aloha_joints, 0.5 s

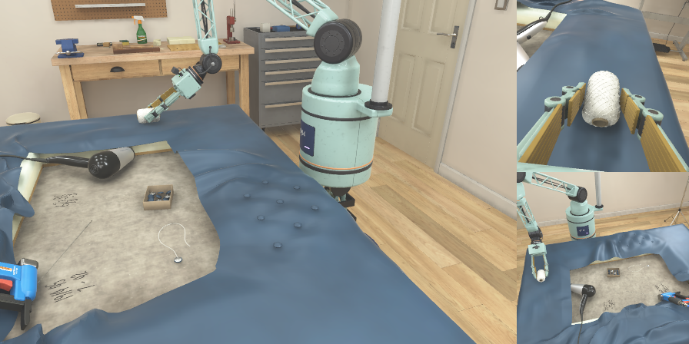R joints 47 53 132 135 59 -5, 684 -394 862, 82 1 -58, 1 -100 0, 66. Torso joints 149. Base. Camera 765 1291 1375, -29 -85 -44, -95 32 -1
[0.812, 0.930, 2.305, 2.361, 1.023, -0.081, 0.37, 0.149, 0.000, 0.000, 0.000]

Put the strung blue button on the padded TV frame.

[0.812, 0.912, 2.311, 2.356, 1.014, -0.071, 0.49, 0.149, 0.000, 0.000, 0.000]
